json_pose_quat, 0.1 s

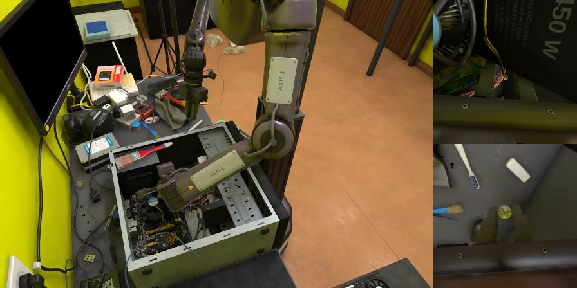R 209 -92 143, 18 19 -96, -43 90 10, 19. L 361 95 64, -1 -75 -66, -1 -66 75, 23. Base. Camera 424 773 901, -24 -65 -72, -94 34 0
{"right": {"position": [0.209, -0.092, 0.143], "rotation": [0.110, -0.214, 0.968, 0.076], "gripper": 0.019}, "left": {"position": [0.361, 0.095, 0.064], "rotation": [0.411, 0.912, -0.005, -0.004], "gripper": 0.023}, "base": [0.000, 0.000, 0.000]}

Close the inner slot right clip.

{"right": {"position": [0.236, -0.094, 0.183], "rotation": [0.176, -0.142, 0.967, 0.116], "gripper": 0.013}, "left": {"position": [0.362, 0.102, 0.065], "rotation": [0.408, 0.913, -0.003, -0.004], "gripper": 0.024}}
